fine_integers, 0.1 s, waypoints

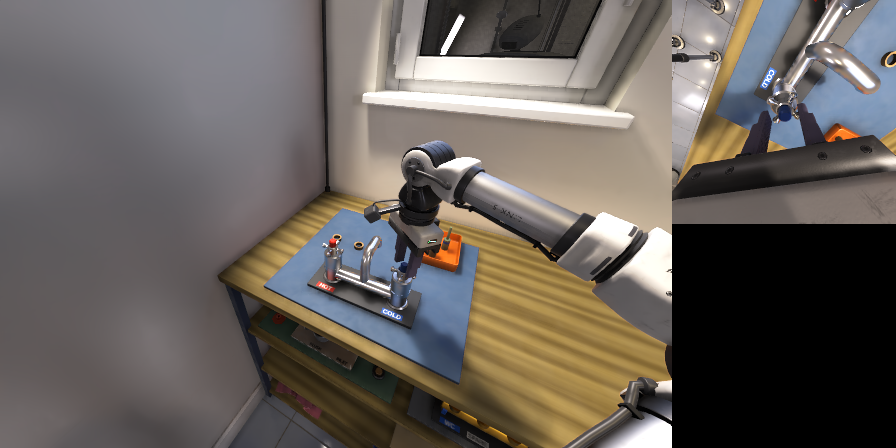R 670 -25 147, 1 0 -100, 85 53 1, 38. Base. Camera 255 22 526, 79 20 -58, 25 -97 0
67026,-2537,14657,15281,27421,104,3777,0,0,0

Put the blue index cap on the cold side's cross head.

67119,-2517,14579,15288,27444,52,7997,-6,-2,-1
